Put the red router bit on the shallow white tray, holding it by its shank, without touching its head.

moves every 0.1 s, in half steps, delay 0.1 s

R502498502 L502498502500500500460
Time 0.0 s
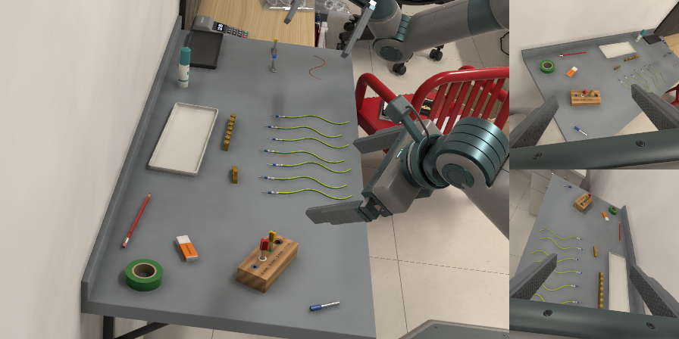C533 R551679655464560429409461513128e611707736 L549670506454562564548457576128e647679456

L500498504498502500460
L499502506496506502460
L495508510492512505460
L489518515489520507460
L484532519485528509460
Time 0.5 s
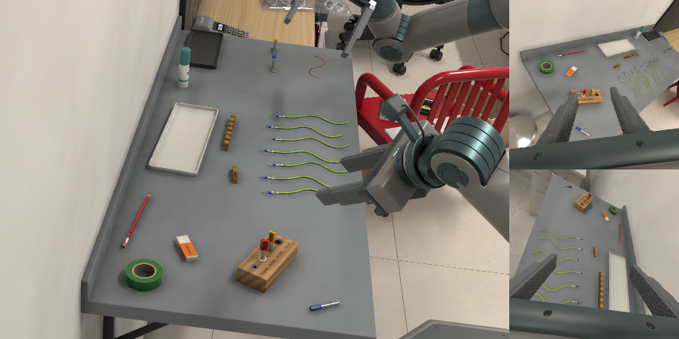C533 R551679655464560429409461513128e611707736 L548671507456563564552459575046e647678456

L478548524481534512467
L474564524479536512500
L472576527479538512500
L472584527479540512500
L472590527477540514500
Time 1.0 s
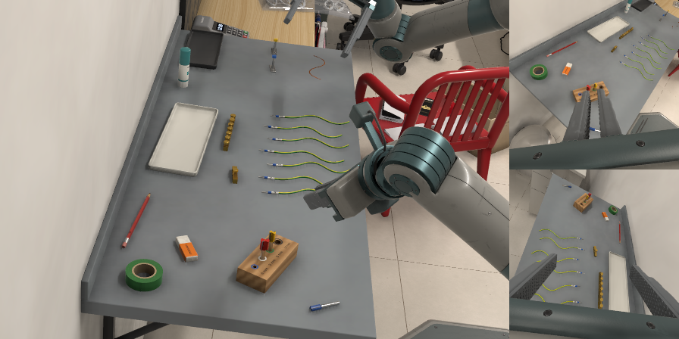C533 R551679655464560429409461513128e611707736 L542683511468569565573474564013e639677457

L474594528477540514500
L474596528477538514500
L477594530477538512500e447544541
L476590528477536512500
L480578528481534512500
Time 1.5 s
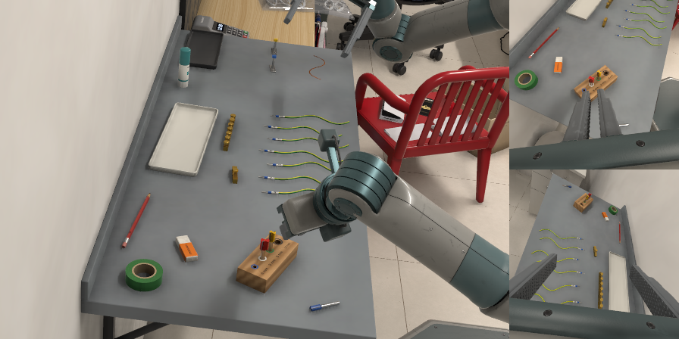C533 R551679655464560429409461513128e611707736 L536703517480576561590490542013e628685464

L484564523483528510500
L490546519487522509500
L493530515491516507500
L497518510
L499506506496504502500
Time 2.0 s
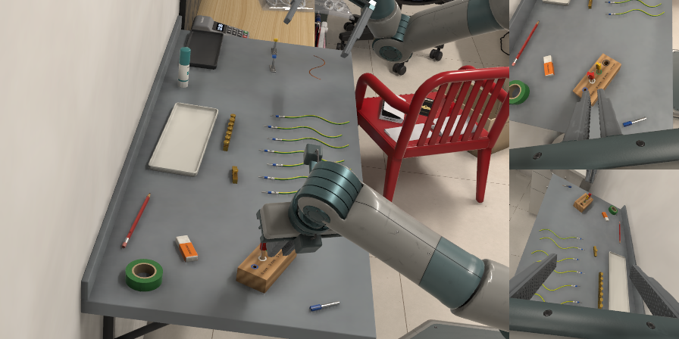C533 R551679655464560429409461513128e611707736 L533715521485581556597499526013e622690470

hold
L502498502
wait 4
L504496502
L504494502
hold
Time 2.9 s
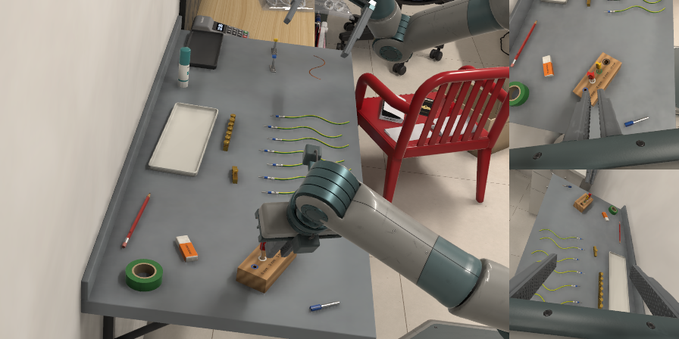C533 R551679655464560429409461513128e611707736 L533716521486582555597500525013e621690470

hold
hold
L502500502
L501506506
L499514512
L496526520
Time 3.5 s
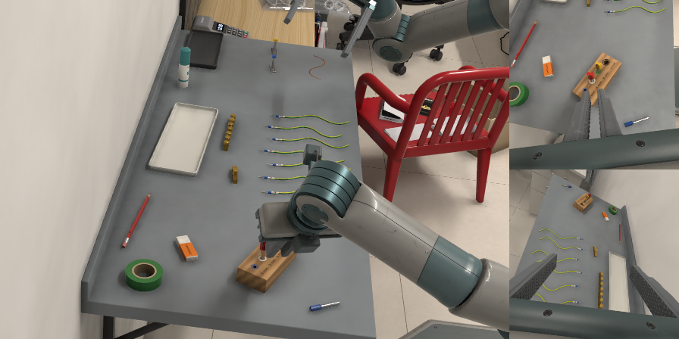C533 R551679655464560429409461513128e611707736 L533717522486582555597500525013e621691470

L492538527
L490542529
L492538527
L496528522
L497520516
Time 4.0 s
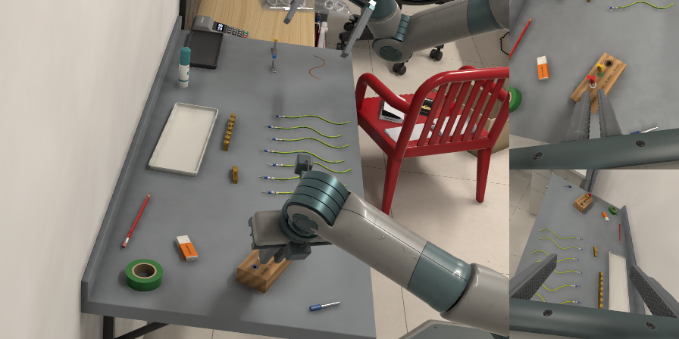C533 R551679655464560429409461513128e611707736 L531724527486582556597500525013e620694473

hold
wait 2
L502498502
hold
hold
L503502506500500500487
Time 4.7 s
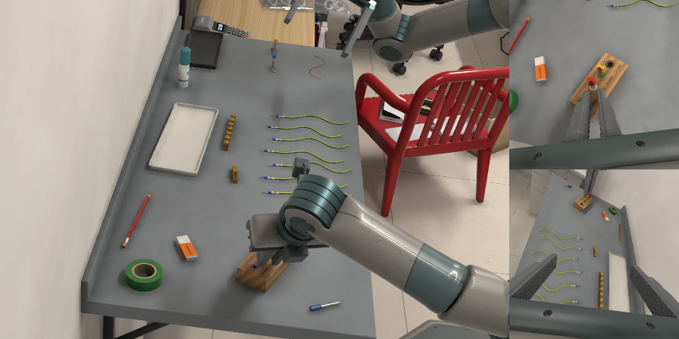C533 R551679655464560429409461513128e611707736 L530726528486582555597500525013e620696474

L501506510500502500500
L499508512
L499506510
L501504508
L501504506
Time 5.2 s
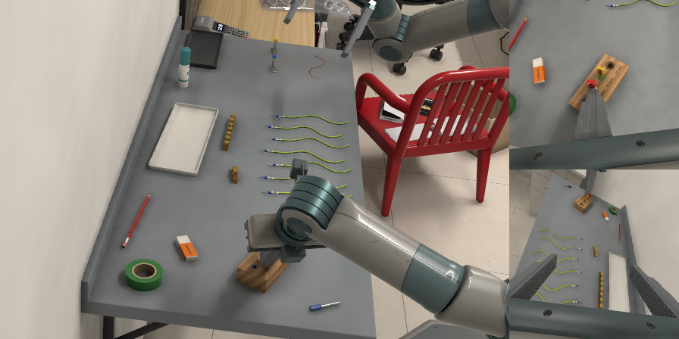C533 R551679655464560429409461513128e611707736 L530728530486582556597500524000e619697475

L502504504
L502504502
L502502502498500498500
L502500502494500499500
hold
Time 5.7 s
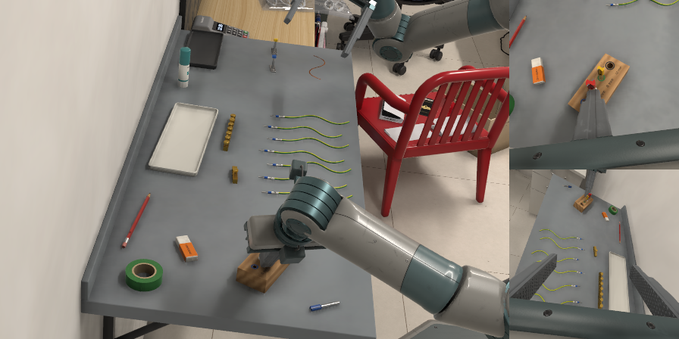C533 R551679655464560429409461513128e611707736 L530729530487583555597500524000e619697475

hold
hold
L502502502
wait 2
L500504502498500498500
L500504502494500499500
hold
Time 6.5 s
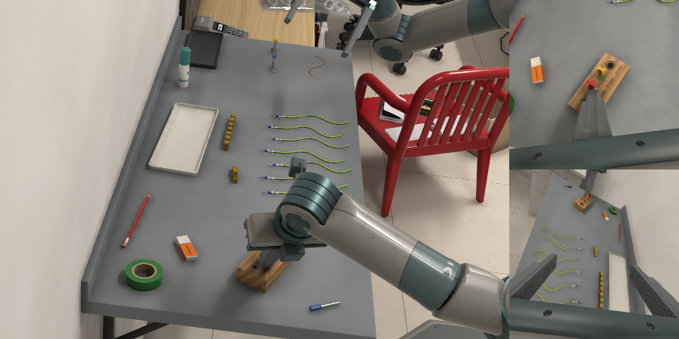C533 R551679655464560429409461513128e611707736 L530729530487584553597500524000e618697475

hold
hold
L502498502512500503510
L502494500525500506509
L502492500531500507500
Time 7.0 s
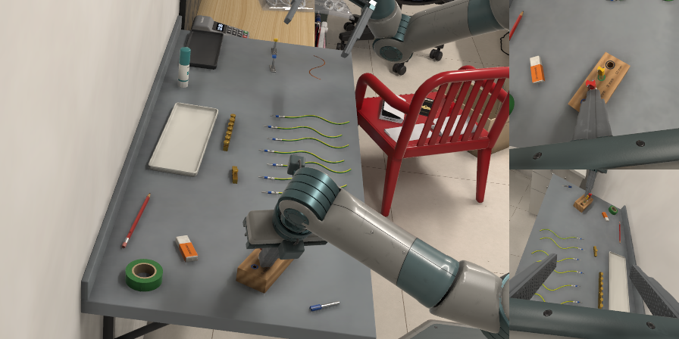C533 R551679655464560429409461513128e611707736 L530729530487583554597500524008e619697475

L502492500529500508500e521526506
L500492502
L500496504
hold
hold
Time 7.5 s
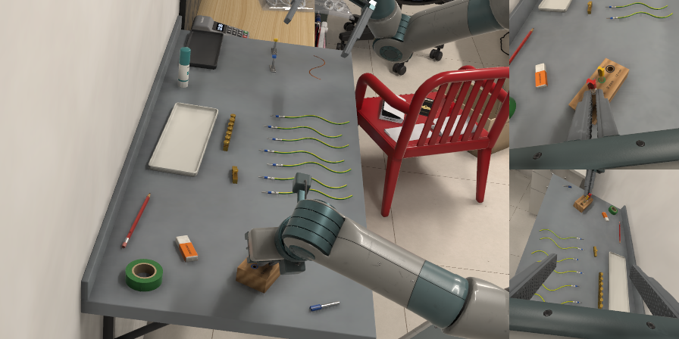C533 R551679655464560429409461513128e611707736 L530728531484574566597500524008e622700476

hold
L502498502
L500498504
L500500504
L500502504
hold
L502502504
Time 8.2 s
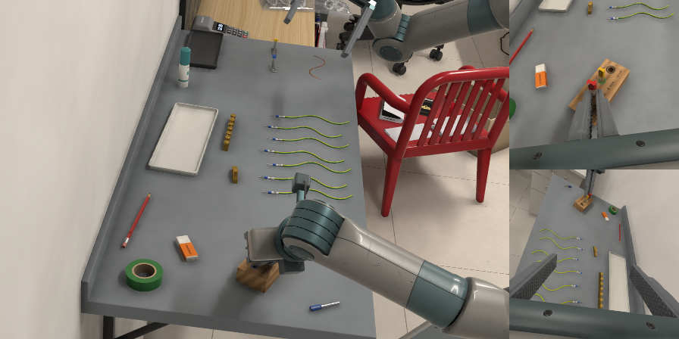C533 R551679655464560429409461513128e611707736 L529728531484574566597500524008e622701476

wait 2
L502500502498504500500
L504498500496508498500
L502496498490516497500
L502496498486522497500
L500498500488518499500
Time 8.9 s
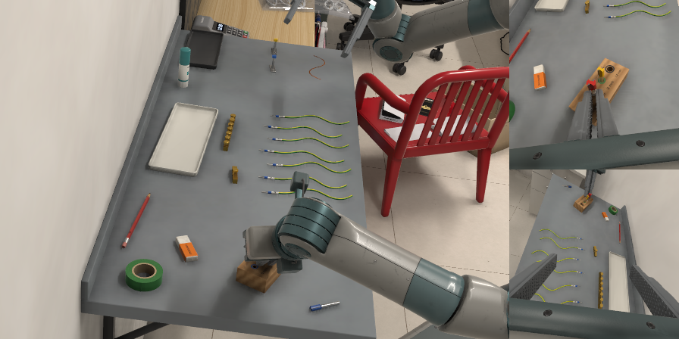C533 R551679655464560429409461513128e611707736 L530728531487575565598500520008e620700476

L500498502490510499500
L502500502
L502502502
hold
hold
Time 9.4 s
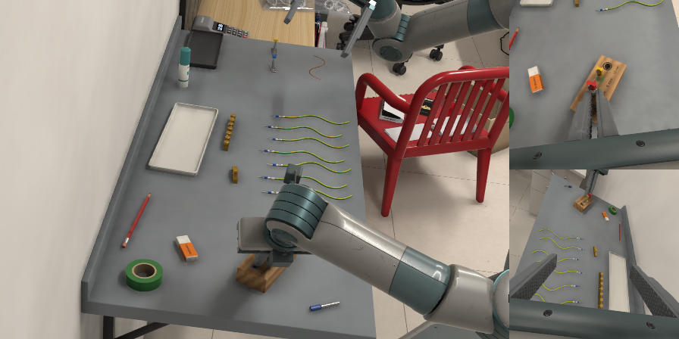C533 R551679655464560429409461513128e611707736 L529729531493579560599500512008e616697478

hold
L502502502496500500500
L502502502490500499500
L502502502486500499500
L502502502486500497500
L502502502490500499500
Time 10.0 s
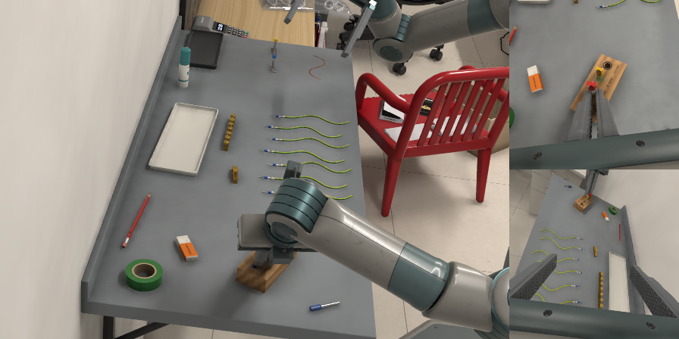C533 R551679655464560429409461513128e611707736 L529729531493582557599500512008e615697478

hold
hold
hold
L502502502496500498500
L502502502492500499500
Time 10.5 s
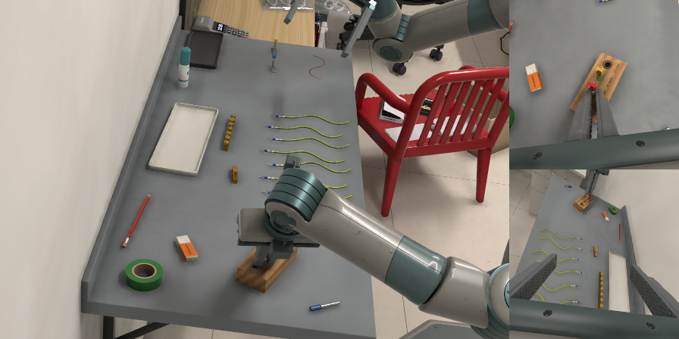C533 R551679655464560429409461513128e611707736 L529729531493584553599500512008e614696478

hold
hold
L502500502498500500497
hold
L502500502500500500508
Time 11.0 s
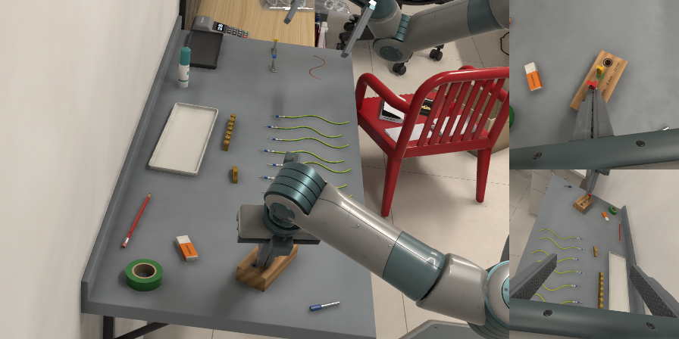C533 R551679655464560429409461513128e611707736 L529729531494586550599500512000e613695478

hold
hold
hold
hold
hold
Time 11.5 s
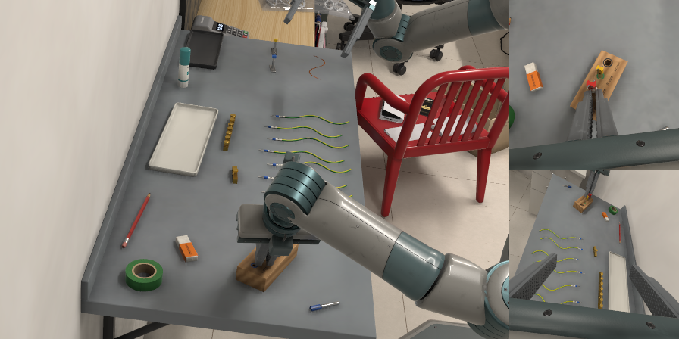C533 R551679655464560429409461513128e611707736 L529729531494586550599500512007e613695478

hold
L502500502502502500500
L502498502510504501500
L500494502522508502500
L500492502530512503500
L500492502534514503500
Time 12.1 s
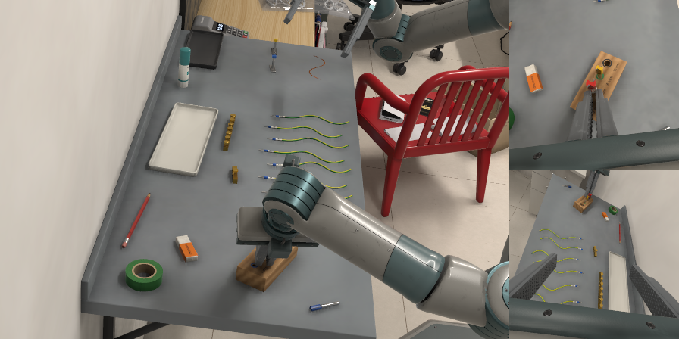C533 R551679655464560429409461513128e611707736 L529729531495584555600500510007e613696478

L500496504526510502500
hold
hold
L502500504502500500500
L502502504
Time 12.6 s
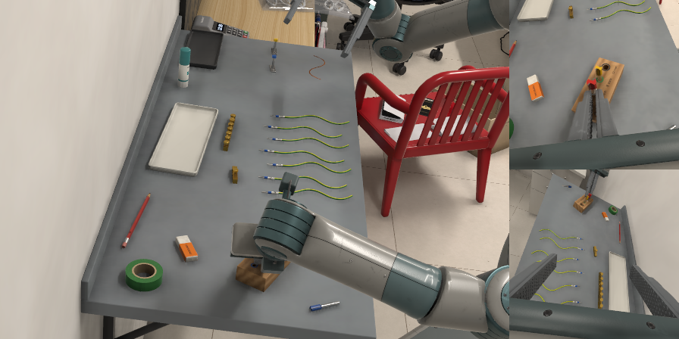C533 R551679655464560429409461513128e611707736 L529728531498573568600500503007e613698480

L502504504
hold
hold
L502504504492500501500
L502504504484500499500
L502506504476500500500
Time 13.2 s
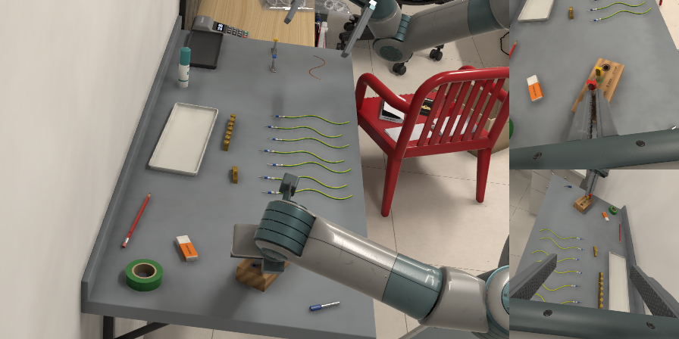C533 R551679655464560429409461513128e611707736 L529728532497574567600500504007e613698479

L502506504476500498500
hold
L502504504492500499500
hold
hold
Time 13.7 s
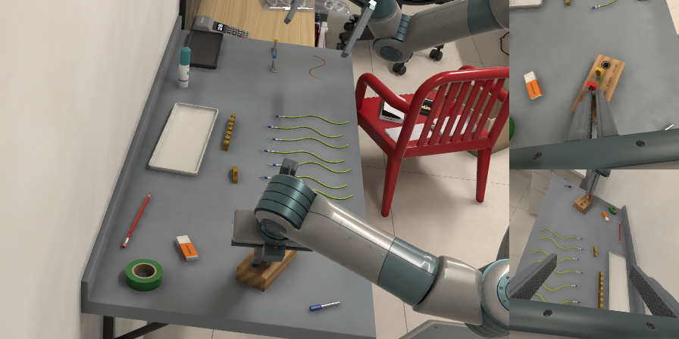C533 R551679655464560429409461513128e611707736 L529729532498582558600500504007e611696479

hold
L502504504496500500500
L502504504492500501500
hold
hold
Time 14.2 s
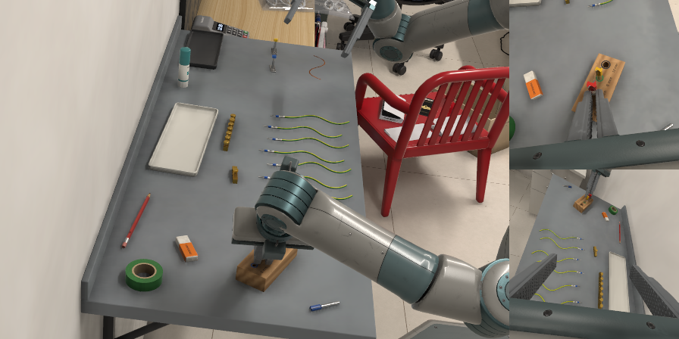C533 R551679655464560429409461513128e611707736 L529729532498583555600500504007e611695479

hold
L502504504496500498500
hold
L502502502
L502500502498500500500
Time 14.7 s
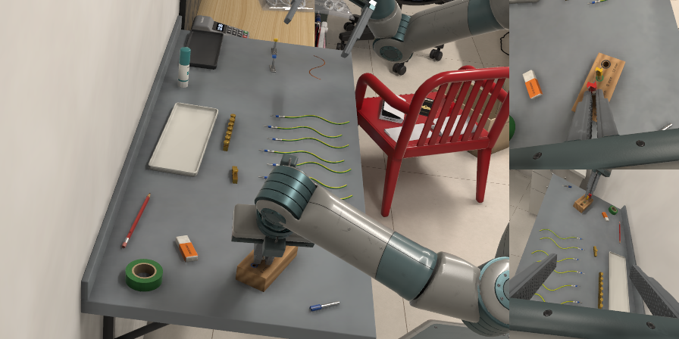C533 R551679655464560429409461513128e611707736 L529729532498585553600500504008e610695479

hold
hold
L502500502498500500497
hold
hold
hold
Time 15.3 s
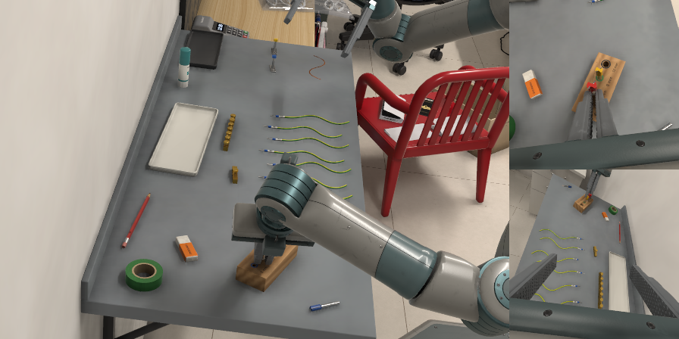C533 R551679655464560429409461513128e611707736 L529729532498585552600500504006e610695479

L502498502
L502494502
L502490502
L502486502
L502482502
L502478502
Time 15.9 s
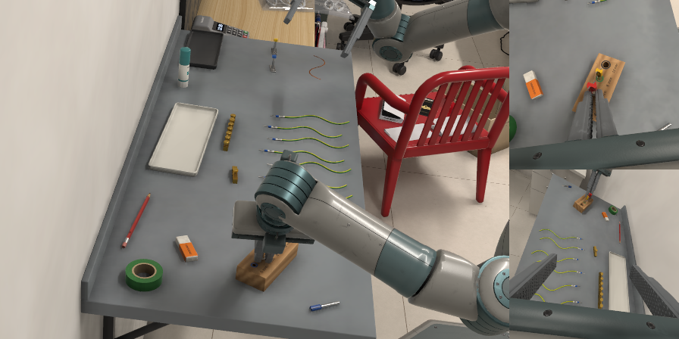C533 R551679655464560429409461513128e611707736 L529727532498585552600500504006e610694479

L502472502
L502466502
L502458502e486492505
L502454502e484488503
L502454502e486478497
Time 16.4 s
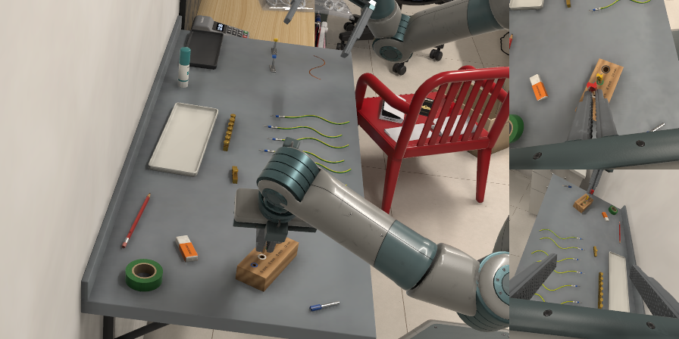C533 R551679655464560429409461513128e611707736 L529721532498585552600500504006e608692479

L502456502e489464487
L502470500e493470489
hold
hold
L502496502
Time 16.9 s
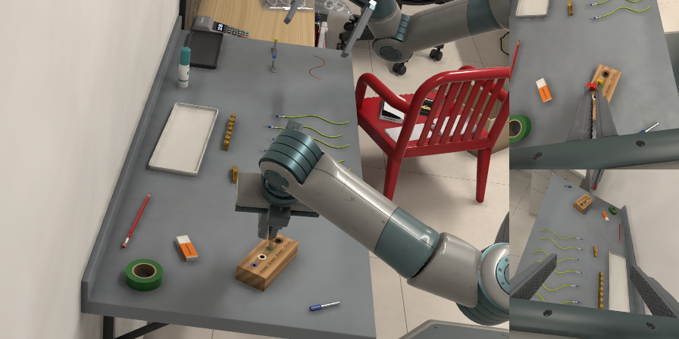C533 R551679655464560429409461513128e611707736 L529715532498585552600500504006e607687477

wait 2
L500494504500504504500
L497492508501508508500
L493490517501512514500
L488486527502516520500
L481484540502522528500
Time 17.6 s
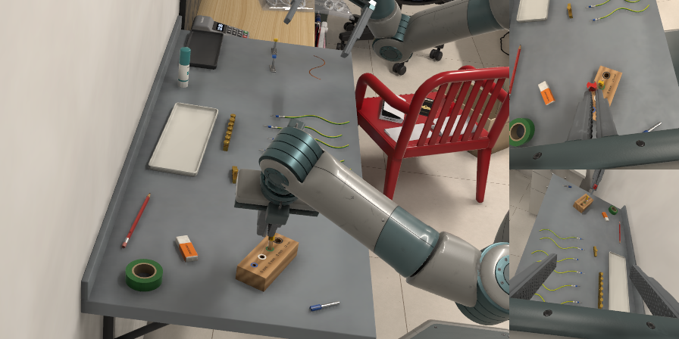C533 R551679655464560429409461513128e611707736 L528714533497585553600504500006e607687477

L474482552501526534500
L470484565499528536500
L466486573499528538500
L463488582497528538500
L461490586495528539500
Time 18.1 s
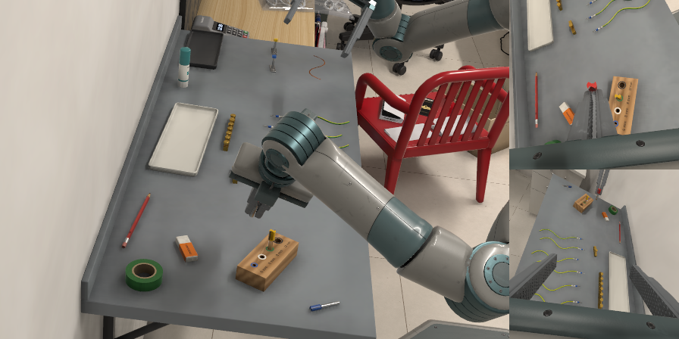C533 R551679655464560429409461513128e611707736 L522712544487583554595526482006e604689481

L458492590493528539500
L458494592491528539500
L456496594491528539500
L458498594489526539500
L458500596487526539500e461520562
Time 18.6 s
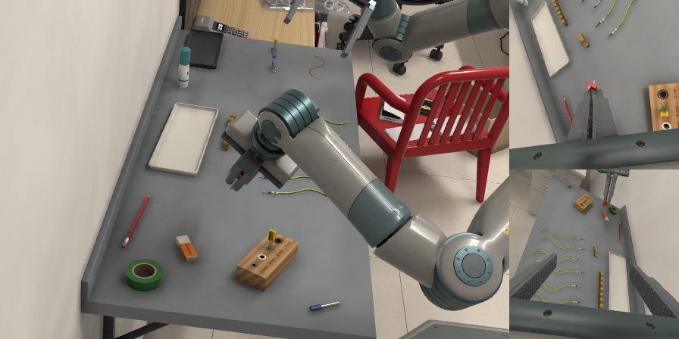C533 R551679655464560429409461513128e611707736 L513711563476581554578549462006e597693490

L458502596485526539500
L458504594483526540500
L458504592483524538500
L461506588481524538500
L463508586479524536500
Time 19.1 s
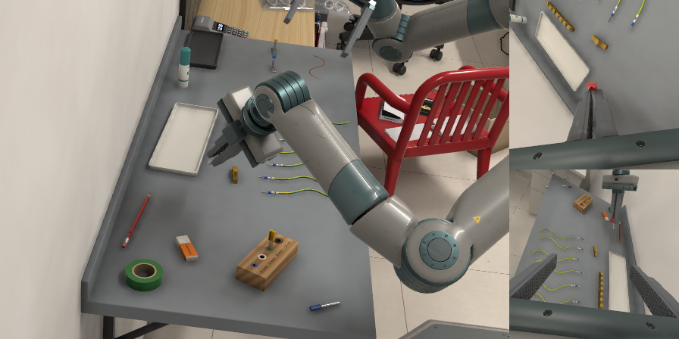C533 R551679655464560429409461513128e611707736 L503712585463578551551563441006e588696504

L465508581477524536500
L469508577475522536500
L472510571475522534500
L474510567473522534500e476504552
L475510560473522532500
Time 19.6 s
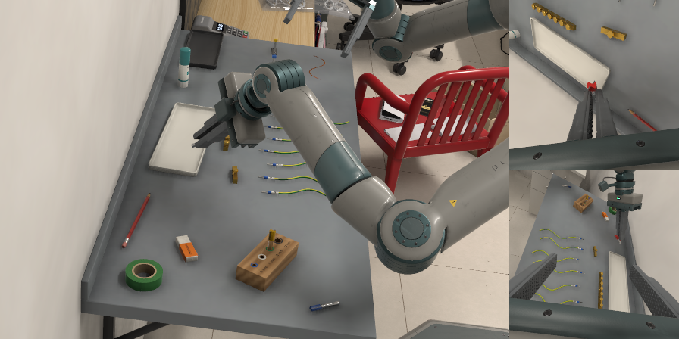C533 R551679655464560429409461513128e611707736 L495714601451575544523560423006e582696515

L477512558471522531500
L479512554469520531500
L482512552468520529500
L484512550466520529500
L486514545466520527500
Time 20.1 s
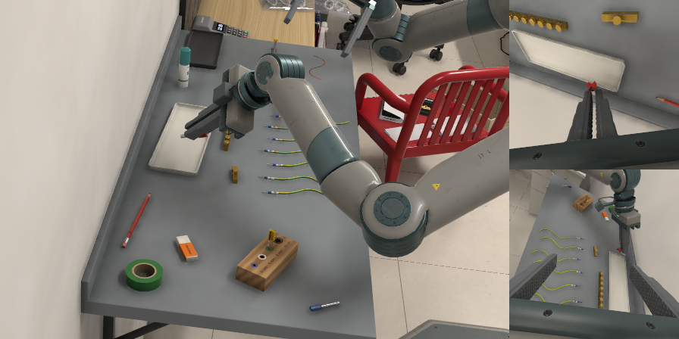C533 R551679655464560429409461513128e611707736 L490718613441572536498543410006e577695524

L486516541464520525500
L487518537464518523500
L487516537464518523500
L489518533466516521500
L492518529469514517500e488496543
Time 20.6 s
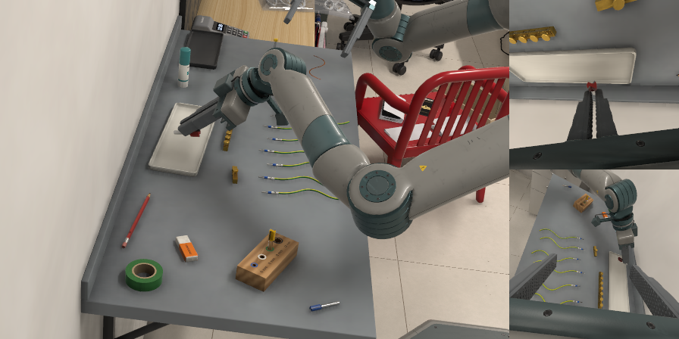C533 R551679655464560429409461513128e611707736 L487721621434570527481519404006e574692531

L496518520473510512500
L497518516483508508500
L497518510490504505500
L499512506
hold
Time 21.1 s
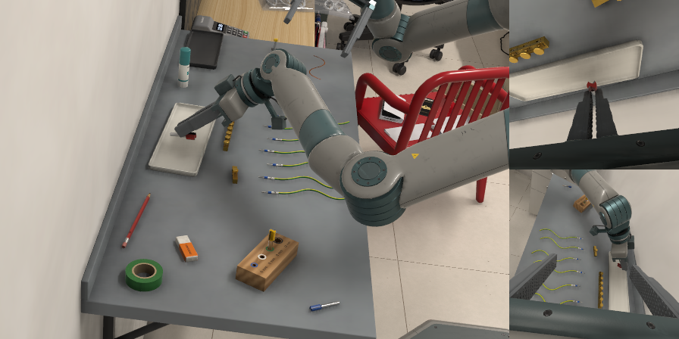C533 R551679655464560429409461513128e611707736 L485726626430568520472500404006e572692538

hold
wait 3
L502498496
hold
hold
hold
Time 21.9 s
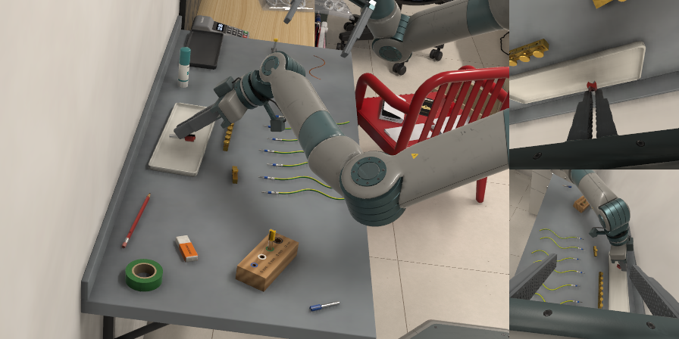C533 R551679655464560429409461513128e611707736 L485727627429568520472500404006e572692538

L502506498
L502516498
L502524498
L502524498
L502520498
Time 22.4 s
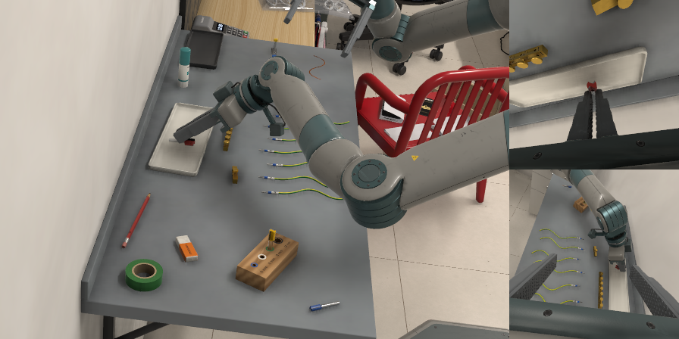C533 R551679655464560429409461513128e611707736 L485730627429568520472500404006e573694538

L502516498
L502510498
L502506500
hold
hold
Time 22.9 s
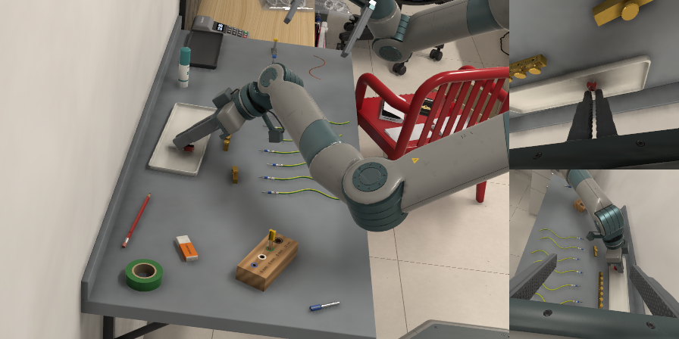C533 R551679655464560429409461513128e611707736 L485733627429568520472500404006e573695539

hold
L504498498500500500528
hold
hold
L502498498
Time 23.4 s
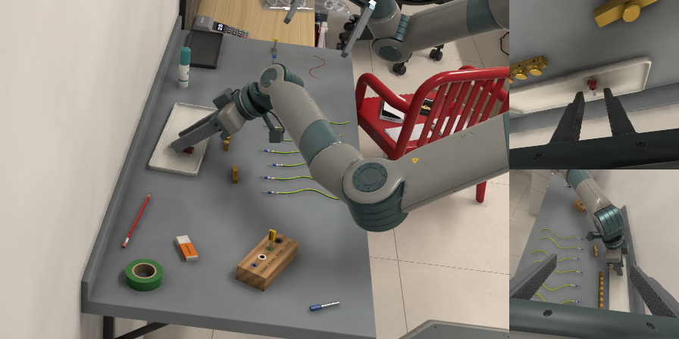C533 R551679655464560429409461513128e611707736 L485733627429568520472500404034e573695539

hold
L504490498
L506480497500500500511
L512464495
L515448493500500500520e493486493
L523430492
L527416492500500500510
